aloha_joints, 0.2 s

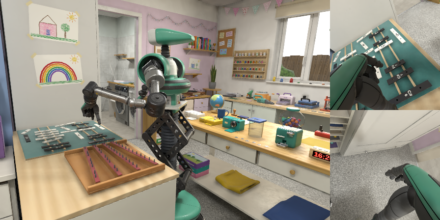R joints -15 8 0 138 0 -97 0, 316 -242 64, -24 -14 -96, 97 1 -24, 96, tips 15 -12 123, 21 106 124, 4 106 125, -13 107 122, -28 104 102. L joints -36 44 50 117 92 -85 -40, 281 421 139, -12 -16 -98, -81 58 0, 72, tips 15 12 123, 15 -105 124, 6 -44 75, -10 -40 68, -21 -38 65. Torso joints 322. Base. Camera -434 1376 442, 30 -93 -20, -95 -31 3
[-0.634, 0.765, 0.868, 2.034, 1.608, -1.477, -0.693, 0.75, 0.015, 0.012, 0.123, 0.015, -0.105, 0.124, 0.006, -0.044, 0.075, -0.010, -0.040, 0.068, -0.021, -0.038, 0.065, -0.260, 0.136, 0.002, 2.416, -0.002, -1.700, -0.008, 1.00, 0.015, -0.012, 0.123, 0.021, 0.106, 0.124, 0.004, 0.106, 0.125, -0.013, 0.107, 0.122, -0.028, 0.104, 0.102, 0.322, 0.000, 0.000, 0.000]

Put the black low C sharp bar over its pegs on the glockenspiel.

[-0.634, 0.764, 0.866, 2.033, 1.608, -1.477, -0.694, 0.73, 0.015, 0.011, 0.124, 0.015, -0.102, 0.125, 0.006, -0.044, 0.075, -0.010, -0.040, 0.067, -0.021, -0.039, 0.061, -0.260, 0.136, 0.002, 2.416, -0.002, -1.700, -0.008, 1.00, 0.015, -0.012, 0.123, 0.021, 0.106, 0.124, 0.004, 0.106, 0.125, -0.013, 0.107, 0.122, -0.028, 0.104, 0.102, 0.322, 0.000, 0.000, 0.000]
